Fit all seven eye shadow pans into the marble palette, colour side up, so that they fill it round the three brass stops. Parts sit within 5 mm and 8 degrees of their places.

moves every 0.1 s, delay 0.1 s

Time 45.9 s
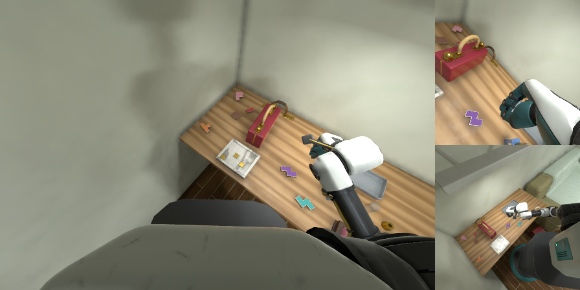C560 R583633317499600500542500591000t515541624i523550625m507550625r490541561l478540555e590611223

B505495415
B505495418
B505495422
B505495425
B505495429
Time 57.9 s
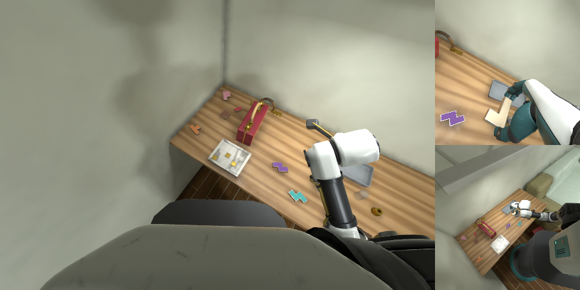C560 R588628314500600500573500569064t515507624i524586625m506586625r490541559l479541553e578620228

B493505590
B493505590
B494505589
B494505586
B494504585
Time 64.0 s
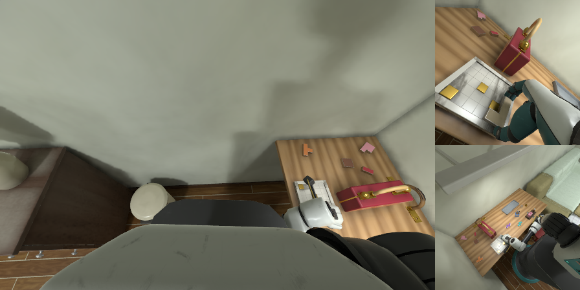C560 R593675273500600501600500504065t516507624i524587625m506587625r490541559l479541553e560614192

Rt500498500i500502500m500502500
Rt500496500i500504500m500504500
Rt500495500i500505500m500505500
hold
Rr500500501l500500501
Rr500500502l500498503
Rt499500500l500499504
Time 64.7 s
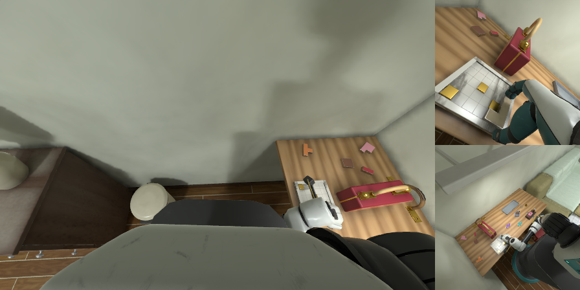C560 R593675273500600501600500504075t516502624i524592625m506592625r490541559l479541554e560614192

Rr500500502l501498503
Rr500500502l500500502
Ri500499500l500500502
Rr499500502l500500502
R499497501r499500502
R500486502
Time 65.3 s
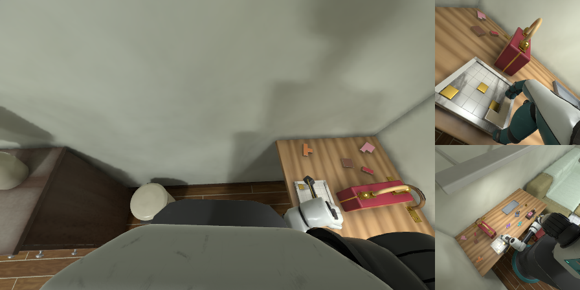C560 R594675273500600501600500504075t515501624i524592625m506592625r490541563l478539559e560614192

R502474505t500506500i500494500m500495500r500499502
R509464519500501500500
R516464536500502500500i500495500m500495500
R519473554500503500500t500505500i500496500m500495500r500500501
R517486564499503500500m500498500
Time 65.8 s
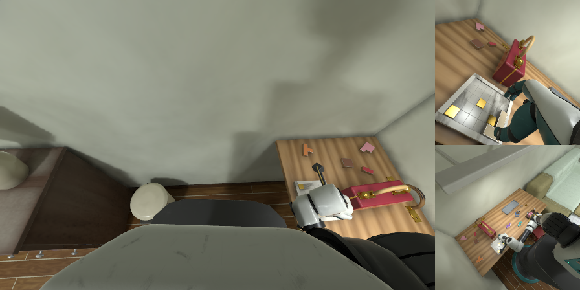C560 R598662282500600501600500502064t515507624i524586625m506587625r490540566l479539559e569614198

R514495569499503500500t500506500i499496500m500497500r500501498l500501498
R515497569499503499500t500502500i500499500r501500500l501500500
R524498563500503499500t499500500r500500501
R537498555500503499500t500498500i500501500l500500501
R552498541500503500500t500499500
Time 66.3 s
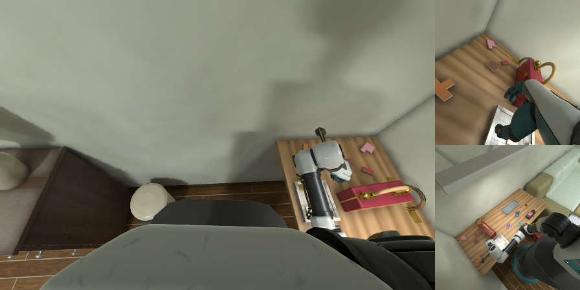C560 R608660312500600500600500497057t515511624i524583625m506584625r490540566l479539559e570624231

R562498529501503500500
R567499520501503500500
R566501516501503499500
R559506516500503499500
R549513516500503499500
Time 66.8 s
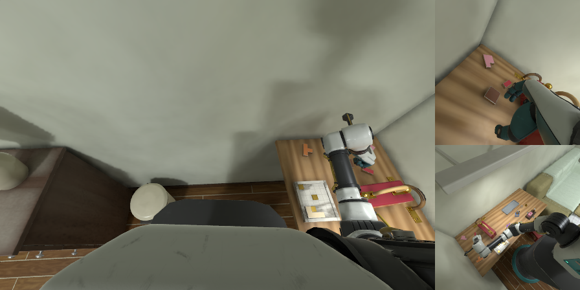C560 R637661325499600500600501492058t515510624i524583625m506584625r490540566l478539559e584615249

R531519514
R516520509
R504513504
R500505500
hold
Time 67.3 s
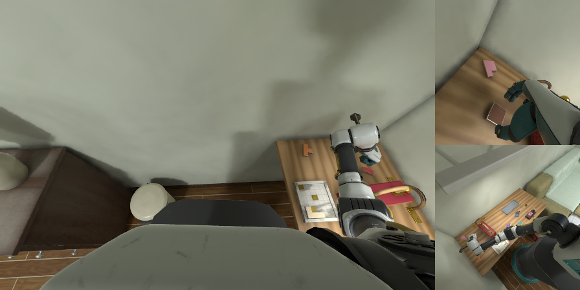C560 R649669330499600499599500490058t515510624i524583625m506584625r490540566l478539559e585611262

hold
hold
hold
R499498498
hold
hold
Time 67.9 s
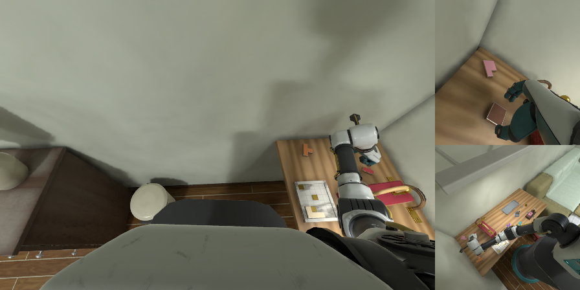C560 R649669330500600500599500490058t515510624i524583625m506584625r490540566l478539559e585611262

hold
R499510499
R499520499
R498525499
R499520500t500505500i500495500m500495500
R499512500501500500500
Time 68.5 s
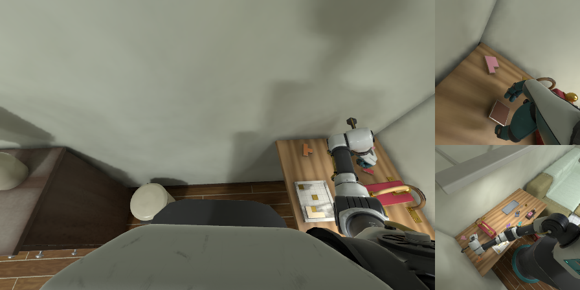C560 R649675330500600499599500490058t515510624i524583625m506584625r490540566l478539559e583612264

R499504499t500505500i500495500m500495500
Rt500504500i500495500m500495500
Rt500504500i500495500m500495500
Rt500504500i500495500m500495500
Rt500499500i500495500m500495500
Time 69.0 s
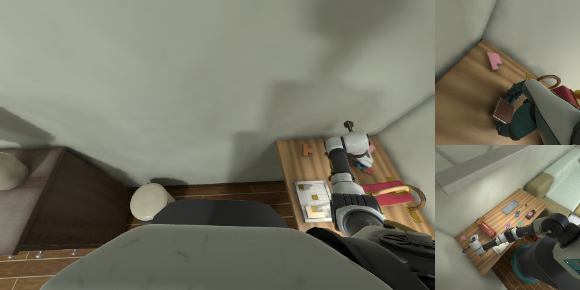C560 R649679330500600500599500490044t515517624i524576625m506576625r490540566l478539559e582612265

Rt500502500i500499500m500499500r500500499
Rt500507499i500499499m500498499r500500497l501500498
Rm500500499
R499496499t500508499i500498500m500498499r500500497l501500497
R497485498t500506499i500496500m500497499r500500497
